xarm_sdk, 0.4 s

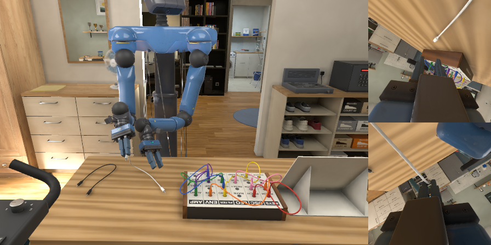R 608 -119 987, 73 23 -65, 4 93 37, 10. L 567 8 903, 69 38 -61, -63 73 -26, 28. Base. Camera 1522 129 1469, -94 0 -35, 0 100 1
right.set_servo_cartesian([608.1, -118.5, 986.7, 150.1, 41.7, 156.6])
right.set_gripper_position(94)
left.set_servo_cartesian([566.8, 8.1, 903.0, -157.1, 48.6, -121.6])
left.set_gripper_position(253)
base.move(0.0, 0.0, 0.0)

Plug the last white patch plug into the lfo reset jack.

right.set_servo_cartesian([595.7, -123.1, 1005.0, 147.9, 38.6, 156.0])
right.set_gripper_position(2)
left.set_servo_cartesian([566.1, -10.0, 869.0, -178.8, 59.8, -139.6])
base.move(0.0, 0.1, 0.0)
